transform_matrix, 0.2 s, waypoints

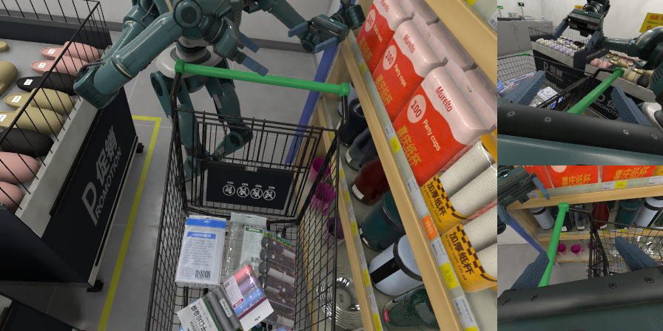R 421 -155 1174, 53 66 -53, 80 -59 7, 110. L 421 54 1160, -16 -97 -15, -98 18 -12, 110. Camera 855 -695 1601, -37 50 -79, 70 70 12
right matrix: 0.265 0.802 0.535 0.421 0.463 -0.592 0.659 -0.155 0.846 0.073 -0.529 1.174; gripper: 0.110
left matrix: -0.142 -0.977 -0.162 0.421 -0.130 0.180 -0.975 0.054 0.981 -0.117 -0.153 1.160; gripper: 0.110

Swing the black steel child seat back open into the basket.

right matrix: 0.277 0.807 0.522 0.424 0.474 -0.587 0.656 -0.151 0.836 0.066 -0.545 1.148
left matrix: -0.143 -0.977 -0.162 0.421 -0.130 0.180 -0.975 0.054 0.981 -0.118 -0.153 1.161
